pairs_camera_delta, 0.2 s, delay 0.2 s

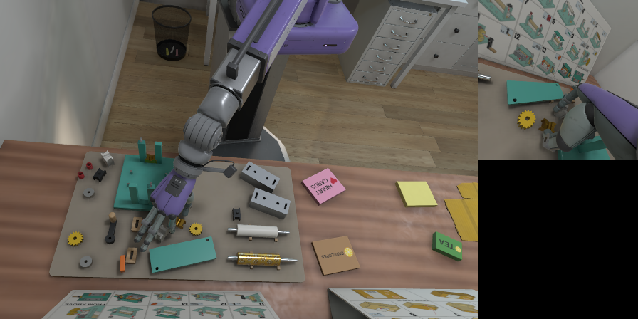R -150 144 765, -16 62 77, -49 62 -61, 77, tips 20 19 122, 21 71 123, 4 150 97, -18 141 93, -17 29 64. Base. Camera 766, 18 -57 -81

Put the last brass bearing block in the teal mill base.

position x=-7 y=-9 z=+13 rotation rx=+4.8 ry=-6.2 rz=-6.8 thumb thumb_x=+1 thumb_y=+0 thumb_z=+0 index index_x=+0 index_y=+0 index_z=+0 middle middle_x=+0 middle_y=+0 middle_z=+0 ring ring_x=+0 ring_y=+0 ring_z=+1 little little_x=+0 little_y=+0 little_z=+0 | base forward=+0 left=+0 turn_left=+0.0
